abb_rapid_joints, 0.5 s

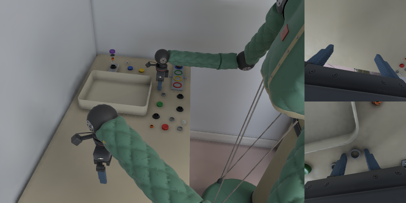R joints 0 31 -7 103 31 -96 13, 603 -426 817, 0 0 -100, 0 -100 0, 46. L joints 47 57 -54 108 68 -94 43, 716 369 1075, 0 0 -100, 0 -100 0, 110. Torso joints 916. Base. Camera 543 867 1803, 6 -75 -65, -99 -12 4
T_ROB_R: MoveAbsJ [-0.3,31.2,-7.2,102.8,31.2,-96.4,12.9], vmax, fine, tool0;
T_ROB_R: g_MoveTo 46.4;
T_ROB_L: MoveAbsJ [46.8,57.1,-54.1,107.8,68.4,-94.2,42.6], vmax, fine, tool0;
T_ROB_L: g_MoveTo 110.0;
Set_torso [916.3];
Set_base [0.0,0.0,0.0];

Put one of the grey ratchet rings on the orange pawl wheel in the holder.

T_ROB_R: MoveAbsJ [-0.3,31.2,-7.3,102.7,31.2,-96.4,12.9], vmax, fine, tool0;
T_ROB_R: g_MoveTo 15.4;
